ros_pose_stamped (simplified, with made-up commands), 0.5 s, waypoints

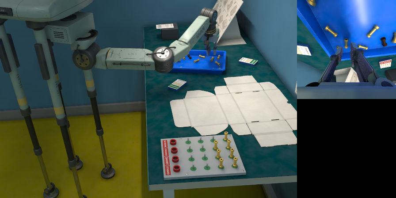R 696 499 64, 0 34 -94, -100 1 0, 22. Base. Camera 1121 -1182 839, -38 76 -53, 91 41 -7
pose: {position: {x: 0.6961, y: 0.4988, z: 0.0640}, orientation: {x: -0.695, y: 0.698, z: 0.121, w: 0.123}}
gripper: {position: 0.0221}
base: {forward: 0.0000, left: 0.0000, turn_left: 0.000}

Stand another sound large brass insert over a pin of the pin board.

pose: {position: {x: 0.6961, y: 0.4991, z: 0.0322}, orientation: {x: -0.695, y: 0.698, z: 0.121, w: 0.125}}
